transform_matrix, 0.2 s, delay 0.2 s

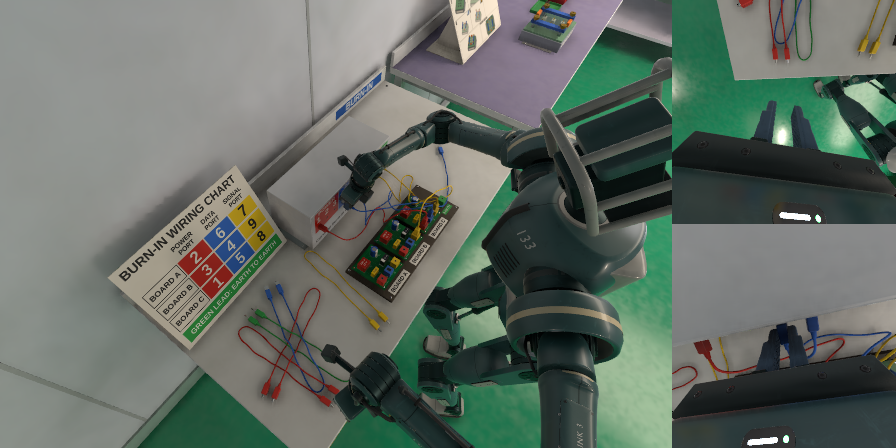R 513 -189 103, 24 -10 -97, -41 -91 0, 13. L 382 375 228, 7 -5 -100, -64 -77 -1, 22. Base. Camera 400 536 1055, 12 -55 -82, -98 -22 1
right matrix: 0.881 -0.409 0.239 0.513 -0.395 -0.913 -0.104 -0.189 0.261 -0.002 -0.965 0.103; gripper: 0.013
left matrix: 0.769 -0.636 0.068 0.382 -0.634 -0.772 -0.047 0.375 0.082 -0.006 -0.997 0.228; gripper: 0.022
base: 0.000 0.000 0.000

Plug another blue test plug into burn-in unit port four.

right matrix: 0.877 -0.407 0.254 0.523 -0.393 -0.913 -0.107 -0.195 0.275 -0.006 -0.961 0.103; gripper: 0.000
left matrix: 0.769 -0.636 0.067 0.382 -0.634 -0.772 -0.047 0.375 0.082 -0.006 -0.997 0.228
